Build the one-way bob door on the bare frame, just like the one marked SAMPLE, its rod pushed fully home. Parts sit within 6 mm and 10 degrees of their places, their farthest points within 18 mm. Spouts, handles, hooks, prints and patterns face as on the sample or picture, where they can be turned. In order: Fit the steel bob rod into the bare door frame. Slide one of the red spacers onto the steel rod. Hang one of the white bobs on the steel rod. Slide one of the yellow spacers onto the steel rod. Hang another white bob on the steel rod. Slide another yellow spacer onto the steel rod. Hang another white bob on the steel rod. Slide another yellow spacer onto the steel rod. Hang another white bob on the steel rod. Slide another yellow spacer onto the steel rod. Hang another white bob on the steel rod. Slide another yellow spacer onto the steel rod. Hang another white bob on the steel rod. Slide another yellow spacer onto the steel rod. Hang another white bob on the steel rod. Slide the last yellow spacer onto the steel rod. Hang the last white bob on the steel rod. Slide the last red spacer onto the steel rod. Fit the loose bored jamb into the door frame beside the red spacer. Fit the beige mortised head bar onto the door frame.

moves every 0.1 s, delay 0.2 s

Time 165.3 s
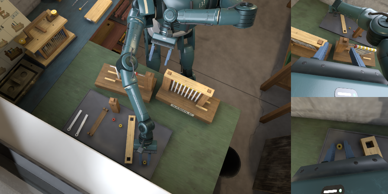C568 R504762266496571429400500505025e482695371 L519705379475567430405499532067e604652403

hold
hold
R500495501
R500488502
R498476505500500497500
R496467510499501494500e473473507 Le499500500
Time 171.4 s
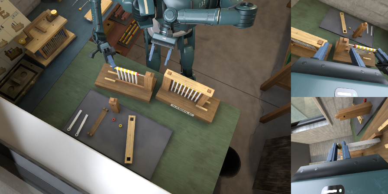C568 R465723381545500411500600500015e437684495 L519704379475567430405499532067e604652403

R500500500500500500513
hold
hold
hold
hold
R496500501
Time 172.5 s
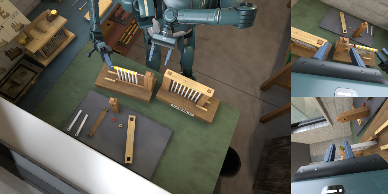C568 R458723383545501411499600501028e436679493 L519705379475567430405499532067e604652403

R469500488502495513500
R475503479503495516500
R481508472503495517500
R485511467503495518500
R487513465504495518500
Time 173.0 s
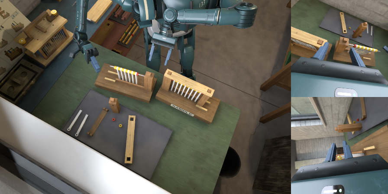C568 R443723377551516416476597504022e431668482 L519705379475567430405499532067e604652403

R488514465504495517500
R488515464503495517500
R488514464503495518500
R488514465504494518500
R488514465504494518500
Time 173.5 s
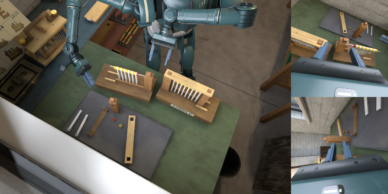C568 R436731357551538423445583505022e424668463 L519705379475567430405499532067e604652403

R487514464503495518500
R487513464503495518500
R487513465503495518500
R487513464503495518500
R488513464503495517500
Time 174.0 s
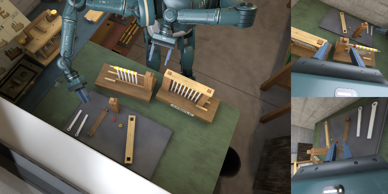C568 R429739338543559432420560501022e422670442 L519705379475567430405499532067e604652403

R487512464503495517500
R486512466504496517500
R485512468504497517500e507548472
R483512467505498517500
R484511465506498518500
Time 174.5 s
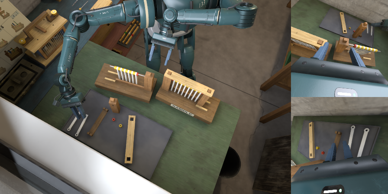C568 R422747320528575440406533496022e423687426 L519705379475567430405499532067e604652403

R486513468506499517500
R488509471505499515500
R491506479504499511500
R494502487503499508500
R496500494
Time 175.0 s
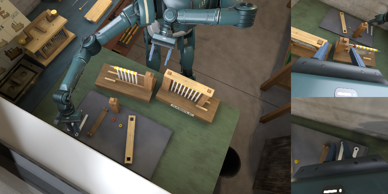C568 R415753303508586449400506495022e435704404 L519705379475567430405499532067e604652403

R498499497500500502500
R499500499
hold
hold
R500504500
R500509500
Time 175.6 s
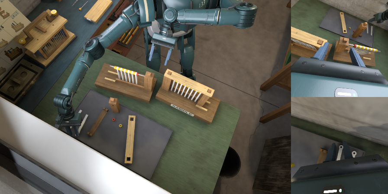C568 R414754300503587450400500494022e439703398 L519705379475567430405499532067e604652403

R500516500
R500520500
R500517500
R501510500
R503505500
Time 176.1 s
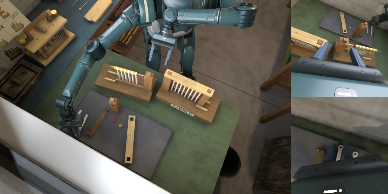C568 R414760300503587450400500494022e441706397 L519705379475567430405499532067e604652403

R505501500
R509501500
R510501500
R506501501
R503500501
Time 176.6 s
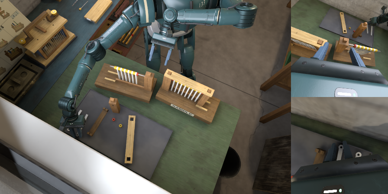C568 R416763300503587450400500494022e440707398 L519705379475567430405499532067e604652403

hold
R501501500
R500501500500500500478
hold
hold
